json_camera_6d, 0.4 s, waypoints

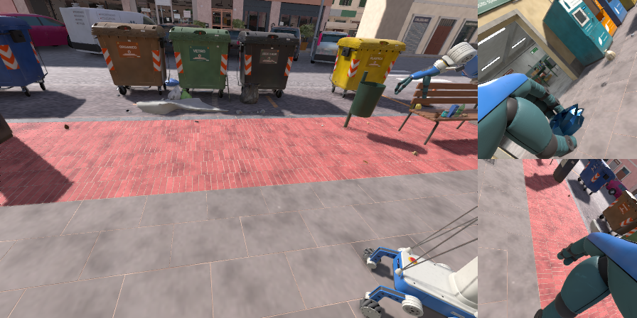R 880 -333 1021, -5 83 56, -86 -32 40, 96, tips 15 -12 123, 21 106 124, 4 106 125. L 789 378 417, -26 94 19, 43 -6 90, 33, tips 15 -22 124, 21 -70 125, 4 -69 125. Base. Camera 1512, 5 -83 -56
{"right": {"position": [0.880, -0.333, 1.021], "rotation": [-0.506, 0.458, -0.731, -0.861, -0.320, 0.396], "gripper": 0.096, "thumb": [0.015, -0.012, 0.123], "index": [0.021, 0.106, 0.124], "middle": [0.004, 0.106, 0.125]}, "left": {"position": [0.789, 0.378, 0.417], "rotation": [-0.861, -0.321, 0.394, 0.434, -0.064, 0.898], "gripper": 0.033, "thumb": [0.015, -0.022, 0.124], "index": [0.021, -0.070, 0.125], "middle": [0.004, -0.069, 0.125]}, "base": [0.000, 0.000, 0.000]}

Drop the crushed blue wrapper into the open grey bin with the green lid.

{"right": {"position": [0.880, -0.333, 1.021], "rotation": [-0.506, 0.457, -0.731, -0.861, -0.319, 0.396], "gripper": 0.096, "thumb": [0.015, -0.012, 0.123], "index": [0.021, 0.106, 0.124], "middle": [0.004, 0.106, 0.125]}, "left": {"position": [0.789, 0.379, 0.417], "rotation": [-0.862, -0.320, 0.394, 0.435, -0.064, 0.898], "gripper": 0.018, "thumb": [0.017, -0.028, 0.123], "index": [0.021, -0.064, 0.124], "middle": [0.004, -0.068, 0.124]}, "base": [-0.080, -0.004, 0.038]}
